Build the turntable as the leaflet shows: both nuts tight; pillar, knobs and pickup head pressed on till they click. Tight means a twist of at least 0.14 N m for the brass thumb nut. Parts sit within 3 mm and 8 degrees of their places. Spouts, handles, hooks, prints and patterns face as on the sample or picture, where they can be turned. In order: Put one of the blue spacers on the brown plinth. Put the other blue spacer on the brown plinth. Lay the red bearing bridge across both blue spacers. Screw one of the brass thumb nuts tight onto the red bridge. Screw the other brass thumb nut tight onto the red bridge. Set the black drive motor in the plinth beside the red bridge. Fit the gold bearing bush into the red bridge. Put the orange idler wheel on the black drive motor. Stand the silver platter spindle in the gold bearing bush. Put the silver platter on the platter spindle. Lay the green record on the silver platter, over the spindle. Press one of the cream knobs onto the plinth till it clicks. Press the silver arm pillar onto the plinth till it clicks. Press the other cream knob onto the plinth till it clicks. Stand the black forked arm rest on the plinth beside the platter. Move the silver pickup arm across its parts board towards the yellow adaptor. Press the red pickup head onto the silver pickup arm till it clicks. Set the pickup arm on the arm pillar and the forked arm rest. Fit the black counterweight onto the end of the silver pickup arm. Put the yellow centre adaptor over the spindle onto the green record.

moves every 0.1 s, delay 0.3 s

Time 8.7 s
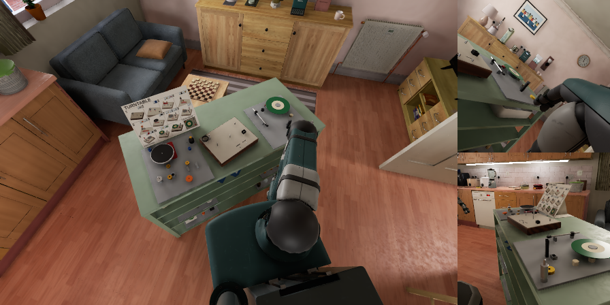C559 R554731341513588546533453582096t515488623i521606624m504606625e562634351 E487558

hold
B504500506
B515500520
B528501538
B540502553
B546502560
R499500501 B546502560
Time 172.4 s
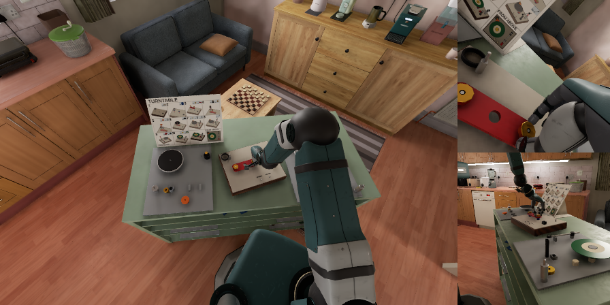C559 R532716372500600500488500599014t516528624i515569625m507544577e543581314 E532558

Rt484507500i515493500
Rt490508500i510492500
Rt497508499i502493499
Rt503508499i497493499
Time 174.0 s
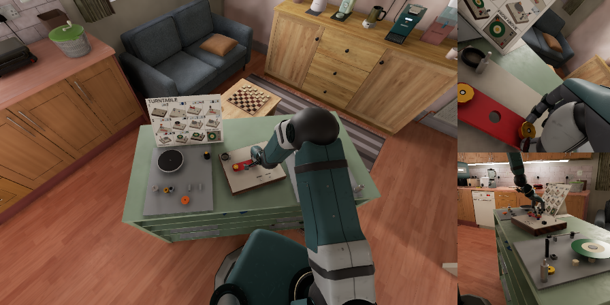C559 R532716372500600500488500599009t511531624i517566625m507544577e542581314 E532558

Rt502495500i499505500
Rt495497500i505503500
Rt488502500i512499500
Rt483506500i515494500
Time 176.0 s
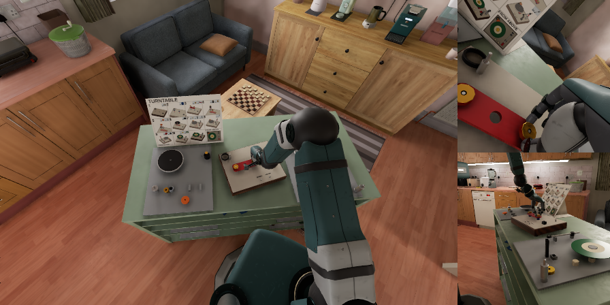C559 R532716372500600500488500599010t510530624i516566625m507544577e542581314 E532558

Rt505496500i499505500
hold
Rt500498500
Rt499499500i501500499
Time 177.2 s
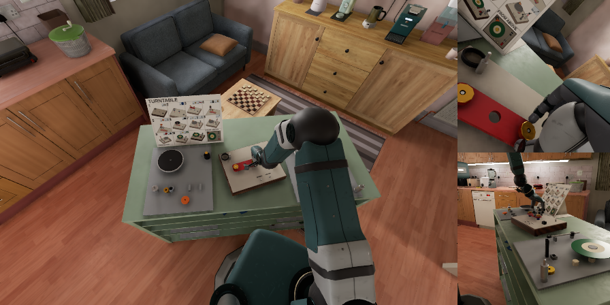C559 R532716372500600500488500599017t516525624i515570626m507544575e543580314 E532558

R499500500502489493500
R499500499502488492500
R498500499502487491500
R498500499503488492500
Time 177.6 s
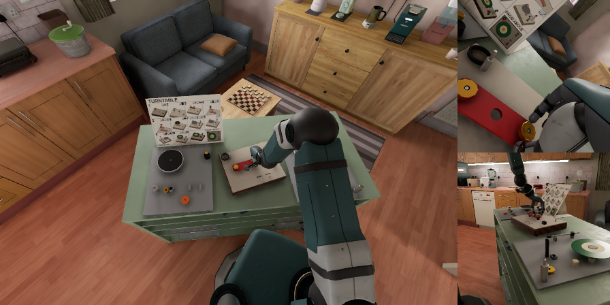C559 R532716372507600502479500598019t515523624i515571625m507543575e542581313 E532558

R499500499503489492500
R499500499503490493500
R499500499503492495500
R499501499502495496500
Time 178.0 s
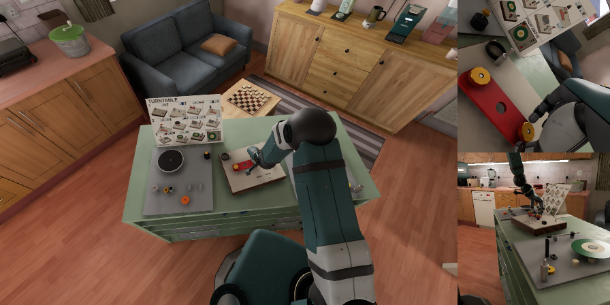C559 R532716372518598508461500592019t515523624i515571625m507543575e541581313 E532558

R500500500501496497500
R500500500
hold
hold
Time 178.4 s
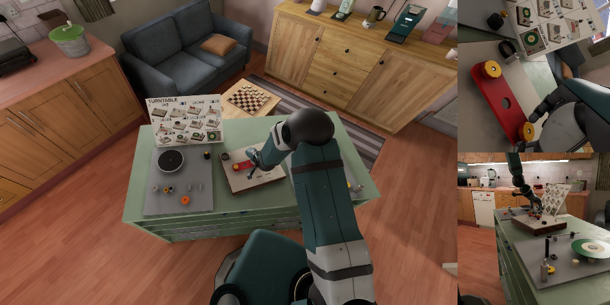C559 R532716372525596513451500587019t515523624i515571625m507543575e540581313 E532558

Rt500504500i500495500
Rt500505500
Ri500495500
Rt500504500i500495500
Rt500503500i500499500
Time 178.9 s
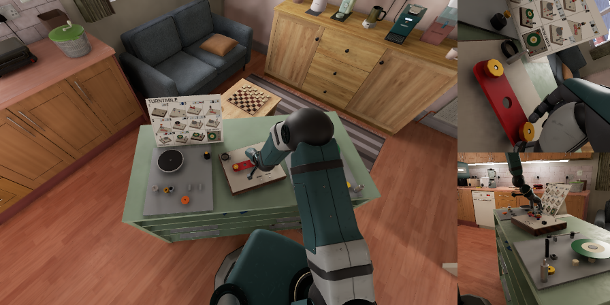C559 R531716372525596514451501587017t515524624i515569626m507543575e540581313 E532558

Rt500503500
Rt500503499i501493498m500500499
Rt501512497i502484496m500500497
Rt501515495i502481494
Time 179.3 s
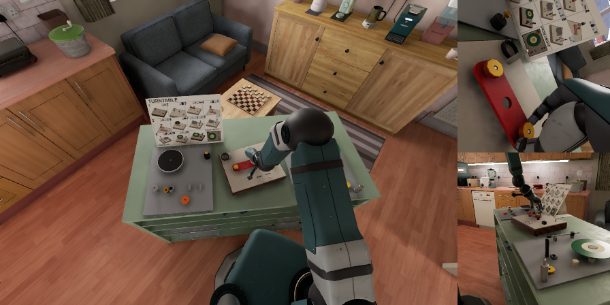C559 R531716372525596514451501587011t515529624i515567626m507543575e540581313 E532558

R501500500499504503500t501512497i502487496m500500497
R501499500497508506500m500500497
R502499501496511508500t502513496i502486496m500500497
R502499501497512508500t503512497i502487497m500500497
R502499500497512508500t503513496i502486496m500500497
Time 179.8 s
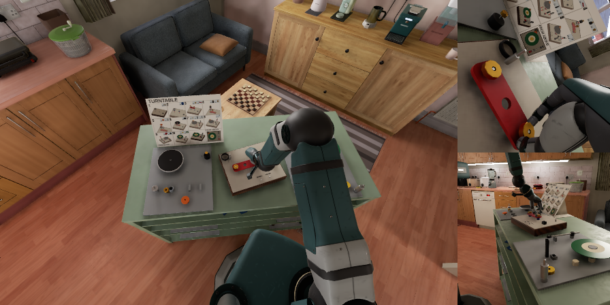C559 R531716372522597511456500590009t514530624i516564625m507543571e540581313 E532558

R503499500497512508500t504517495i502484495m500500497
R503500500498512508500t505519494i502481493m500500497
R503500500498513509500t507522493i503478492m500500497
R504499500498513509500t508523492i503478491m500500497
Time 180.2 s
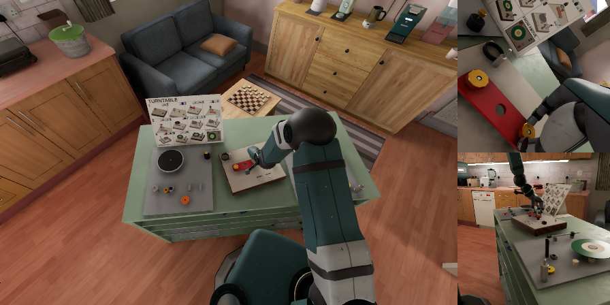C559 R531716372511599503472500596009t512529624i516564626m507544567e541580313 E532558

R504500500499513509500t509524492i504477491m500501498
R504500500499513509500t509525491i504476490
R504499499499513509500t509526490
R503500499500512509500t508527490i500475489
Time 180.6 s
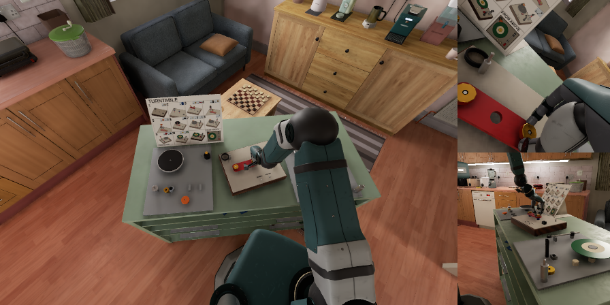C559 R531716372498600500491500600009t512529624i516563625m507544564e542581314 E532558

R502500500501512509500t508527490i497473488
R502499500501512509500
R502500500501511509500t509523491i498475489m500501499
R504500499502511508500t510526489i502475489
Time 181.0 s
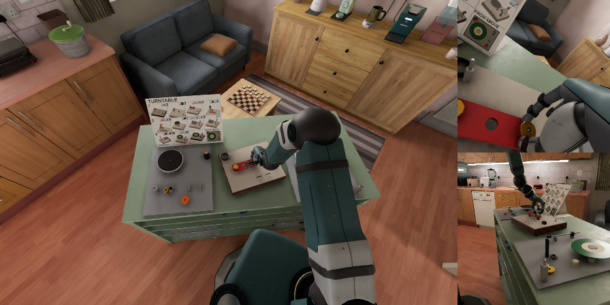C559 R532716372485599501510500600007t513531624i522562625m507545563e544581314 E532558

R504500498502510508500i504476490
R503500497501507505500
Ri503475489
Rt505523491i496475488
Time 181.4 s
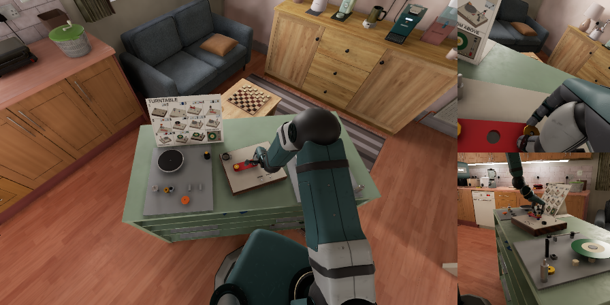C559 R532716372473596507525500597006t516532624i517561625m507545562e544582314 E532558

R501498501t505524491i497474488
Rt505523491i502476489
Rt497514494i503482491
R501500498500500500500t496514494
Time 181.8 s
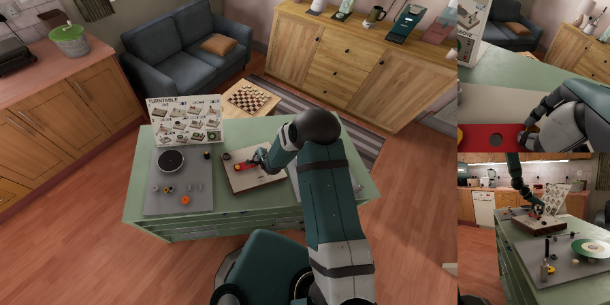C559 R532716372472596508528500596000t522544620i517552622m507545562e545582314 E532558

Rt493494504i499509503m499498512
R501499500i498509503
Rt494496503
R500501499t495499502
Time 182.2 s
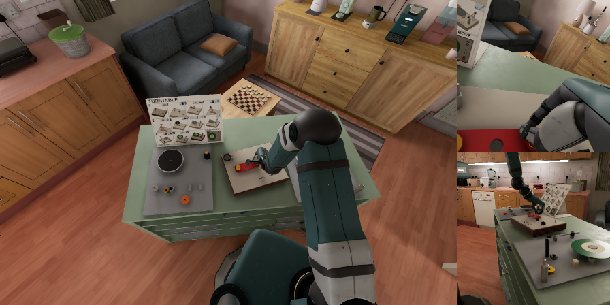C559 R532716372472596508528500596000t521544621i517553623m507544565e545582314 E532558

hold
Rt496490501i500503500
Rt495475500i500510500
Rt494471500
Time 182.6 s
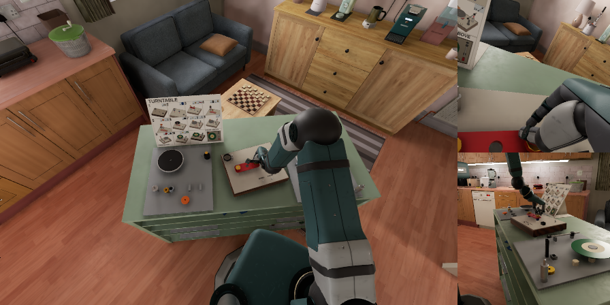C559 R532715373472596509528500596000t519543624i515561626m506543574e545582314 E532558

Rt494471499
Rt497489500
Rt501503501
Rt502508501
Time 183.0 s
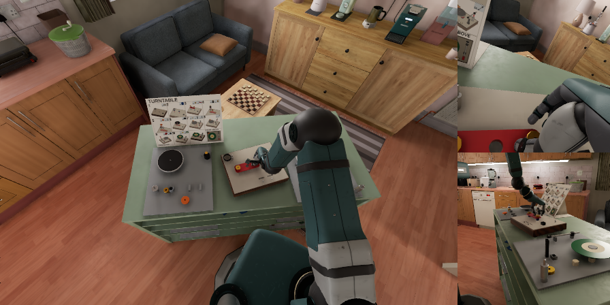C559 R532716373472596508528500596024t514518624i516570626m506544574e545582315 E532558

Rt502508501
hold
Rt500502500
hold
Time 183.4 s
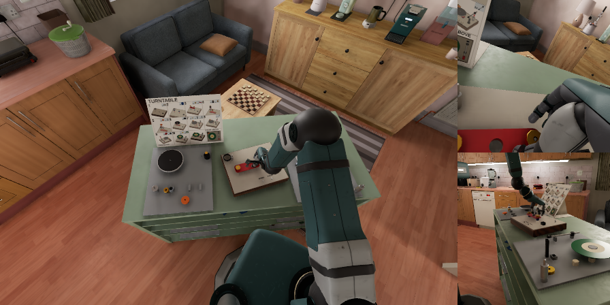C559 R532716373472596508528500596022t515521624i516571626m506544574e545582314 E532558

R500500500499497498500
R500500499499494495500
R499500499498490492500
R498499500498487490500
R498499501499486490500
